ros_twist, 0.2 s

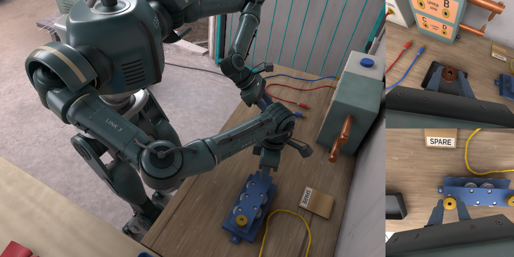R 511 1 87, 0 0 -100, 28 -96 0, 28. L 440 234 110, 69 14 -71, 19 -98 -1, 35. Base. Camera 596 -517 768, -37 59 -72, 86 52 -2

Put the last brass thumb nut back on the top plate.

right_twist: {linear: {x: 0.001, y: 0.000, z: -0.021}, angular: {x: 0.00, y: 0.00, z: 0.00}}
right_gripper: {position: 0.001}
left_twist: {linear: {x: 0.000, y: 0.000, z: 0.000}, angular: {x: 0.00, y: 0.00, z: 0.00}}
left_gripper: {position: 0.000}
cmd_vel: {linear: {x: 0.000, y: 0.000}, angular: {z: 0.00}}
